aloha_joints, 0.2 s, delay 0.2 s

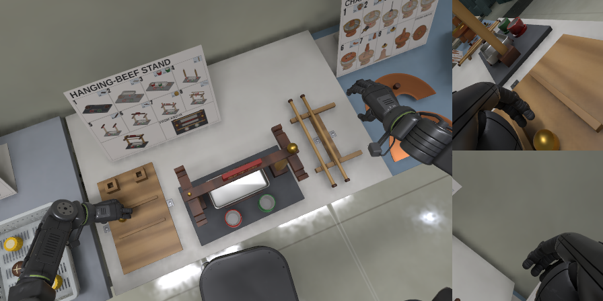R joints 117 86 -121 123 48 -41 53, 521 -339 373, 34 3 -94, 94 8 34, 48, tips 7 9 104, 18 70 105, 3 70 105, -10 69 102, -23 71 91. L joints 50 55 -84 59 128 -61 -110, 451 358 49, 0 0 -100, 1 100 0, 42, tips 13 -12 104, 20 -67 105, 5 -66 105, -8 -34 56, -18 -33 50. Torso joints 843. Base. Camera 295 44 1047, 27 -7 -96, -25 -97 0
[0.871, 0.957, -1.472, 1.023, 2.232, -1.057, -1.927, 0.52, 0.013, -0.012, 0.104, 0.020, -0.067, 0.105, 0.005, -0.066, 0.105, -0.008, -0.034, 0.056, -0.018, -0.033, 0.050, 2.044, 1.497, -2.117, 2.143, 0.829, -0.713, 0.922, 0.60, 0.007, 0.009, 0.104, 0.018, 0.070, 0.105, 0.003, 0.070, 0.105, -0.010, 0.069, 0.102, -0.023, 0.071, 0.091, 0.843, 0.000, 0.000, 0.000]

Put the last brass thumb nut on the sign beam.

[0.828, 0.887, -1.452, 0.905, 2.242, -1.061, -1.994, 0.52, 0.012, -0.012, 0.104, 0.019, -0.067, 0.105, 0.005, -0.067, 0.105, -0.008, -0.034, 0.056, -0.018, -0.033, 0.051, 2.044, 1.497, -2.118, 2.144, 0.829, -0.713, 0.923, 0.60, 0.007, 0.009, 0.104, 0.018, 0.071, 0.105, 0.003, 0.071, 0.104, -0.010, 0.070, 0.102, -0.023, 0.071, 0.091, 0.843, 0.000, 0.000, 0.000]
